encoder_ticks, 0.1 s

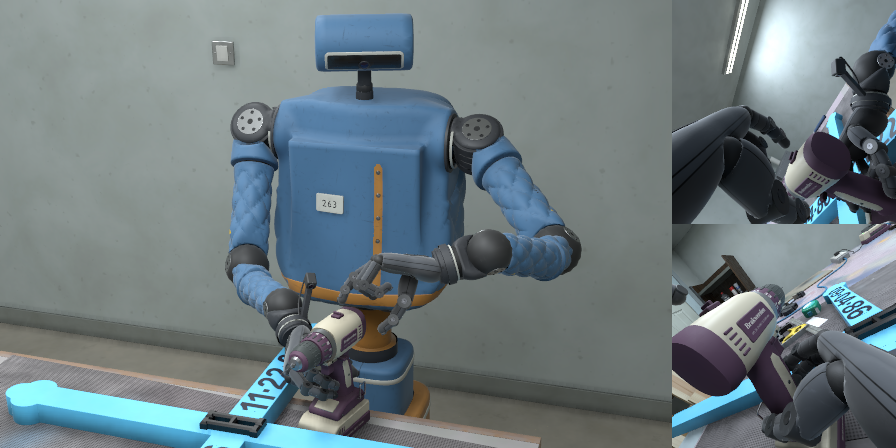R joints 39 -6 -38 70 -164 26 -99, 631 138 85, 23 92 -31, 97 -24 0, 45, tips 17 15 124, 26 77 125, 6 75 124, -14 42 56. L joints 58 39 -36 80 111 -57 -78, 624 180 214, 51 -48 -72, 1 84 -55, 43, tips 17 -6 123, 27 -86 125, 6 -43 75, -13 -40 66. Torso joints 448. Camera 1920 587 858, -89 -31 -34, -32 95 -2
2489,1983,1613,2846,178,2348,926,45,17,15,124,26,77,125,6,75,124,-14,42,56,2706,2495,1638,2954,3315,1404,1158,43,17,-6,123,27,-86,125,6,-43,75,-13,-40,66,448

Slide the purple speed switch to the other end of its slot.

2488,1984,1613,2847,177,2347,925,30,20,44,117,25,60,121,6,60,120,-14,43,56,2700,2491,1640,2948,3316,1403,1147,42,17,-6,123,27,-87,125,6,-44,74,-13,-40,66,448
